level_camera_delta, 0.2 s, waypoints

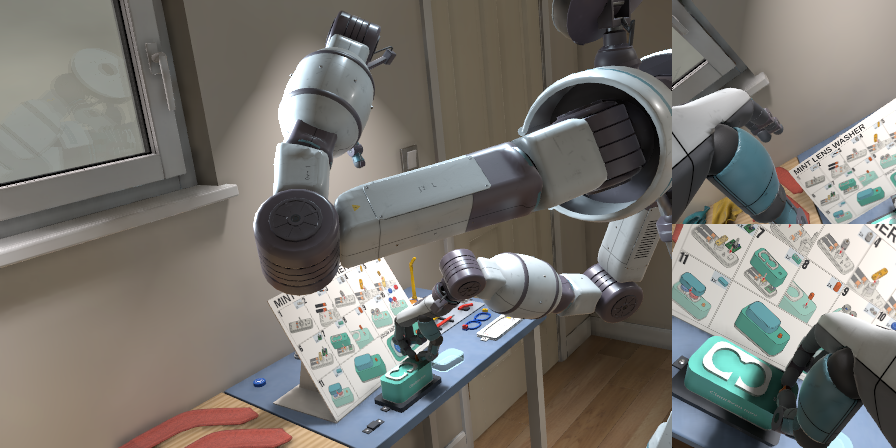R 98 678 1328, -4 100 2, -73 -4 68, 0, tips 24 45 133, 27 71 136, 8 55 81. L -34 181 1259, 0 100 0, 73 0 -68, 119, tips 22 14 152, 30 -130 154, 6 -130 154. Base. Camera 740, -3 24 97, 99 14 0

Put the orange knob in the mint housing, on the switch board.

R500501501t501503499i501497499m500500500 L500500500 B500500500
